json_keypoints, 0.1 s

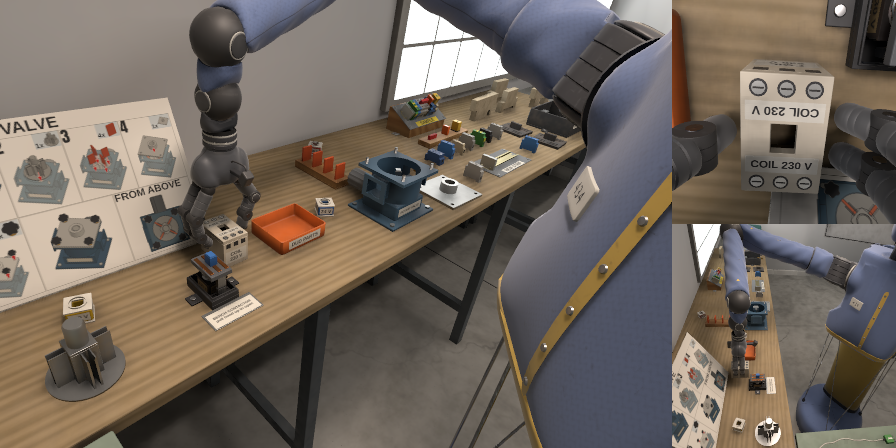R 659 -313 915, 1 0 -100, 61 79 0, 67, tips 0 -45 176, 15 44 178, -15 44 178. Base. Camera 386 403 1424, 6 -84 -54, -99 -13 10
{"arm": {"points": [657.6, -313.1, 1034.9, 632.1, -347.5, 914.7, 684.9, -278.8, 915.1], "thumb": [0.0, -45.0, 176.4], "index": [15.2, 44.1, 177.7], "middle": [-15.2, 44.2, 177.7]}, "base": [0.0, 0.0, 0.000]}

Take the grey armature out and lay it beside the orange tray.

{"arm": {"points": [655.2, -299.8, 1066.5, 629.7, -334.0, 946.3, 682.1, -265.9, 946.6], "thumb": [0.0, -44.4, 176.8], "index": [15.2, 44.8, 177.7], "middle": [-15.2, 44.0, 177.8]}, "base": [-0.1, 0.0, 0.000]}
